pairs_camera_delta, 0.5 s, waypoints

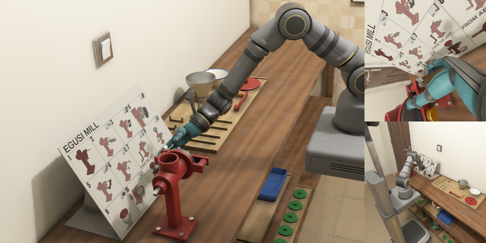R -41 76 1412, -46 41 -79, -52 60 61, 76, tips 12 -5 104, 18 83 105, 3 84 105. Base. Camera 909, -8 -88 -47

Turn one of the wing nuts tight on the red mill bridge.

position x=-8 y=+9 z=+8 rotation rx=+0.9 ry=-1.2 rz=-0.9 grip=-1 thumb thumb_x=+0 thumb_y=+0 thumb_z=+0 index index_x=+0 index_y=+0 index_z=+0 middle middle_x=+0 middle_y=+0 middle_z=+0 | base forward=+0 left=+0 turn_left=+0.0
